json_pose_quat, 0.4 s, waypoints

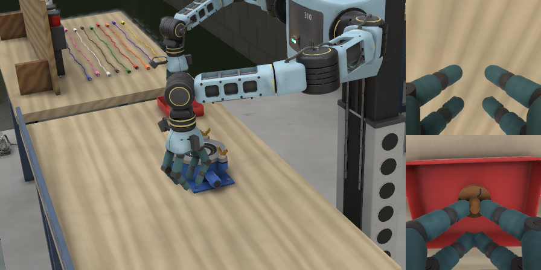R 370 -420 72, 0 0 -100, -3 -100 0, 6, tips 19 -9 130, 19 13 131, -19 6 130, -19 -4 131. L 591 306 150, 0 0 -100, -95 -30 0, 20, tips 19 18 131, 19 -18 131, -19 -18 131, -19 17 131. Base. Camera 1001 1622 907, -30 -86 -42, -93 35 -6
{"right": {"position": [0.370, -0.420, 0.072], "rotation": [0.001, 1.000, -0.014, -0.002], "gripper": 0.006, "thumb": [0.019, -0.009, 0.130], "index": [0.019, 0.013, 0.131], "middle": [-0.019, 0.006, 0.130], "ring": [-0.019, -0.004, 0.131]}, "left": {"position": [0.591, 0.306, 0.150], "rotation": [0.001, 0.806, -0.592, 0.000], "gripper": 0.020, "thumb": [0.019, 0.018, 0.131], "index": [0.019, -0.018, 0.131], "middle": [-0.019, -0.018, 0.131], "ring": [-0.019, 0.017, 0.131]}, "base": [0.000, 0.000, 0.000]}

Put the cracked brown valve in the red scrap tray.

{"right": {"position": [0.371, -0.418, 0.058], "rotation": [0.000, 1.000, -0.007, 0.001], "gripper": 0.000, "thumb": [0.019, 0.002, 0.125], "index": [0.019, -0.006, 0.122], "middle": [-0.019, -0.010, 0.121], "ring": [-0.019, 0.013, 0.120]}, "left": {"position": [0.591, 0.307, 0.151], "rotation": [0.000, 0.803, -0.597, -0.001], "thumb": [0.019, 0.019, 0.131], "index": [0.019, -0.019, 0.131], "middle": [-0.019, -0.017, 0.130]}}
